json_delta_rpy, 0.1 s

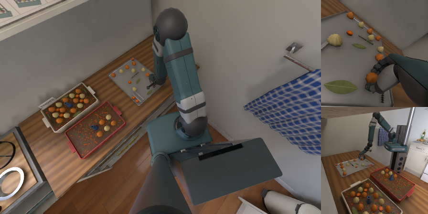R 502 93 19, 1 2 -100, 99 15 1, 33, tips 15 22 125, 21 70 125, 4 69 126. Base. Camera -6 159 790, 35 -9 -93, -25 -97 0

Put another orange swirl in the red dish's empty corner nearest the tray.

{"arm": {"grip": 0.18, "thumb": {"thumb_x": -0.1, "thumb_y": 2.2, "thumb_z": -0.8}, "index": {"index_x": 0.0, "index_y": 1.7, "index_z": 0.1}, "middle": {"middle_x": 0.9, "middle_y": 0.6, "middle_z": -0.6}}}
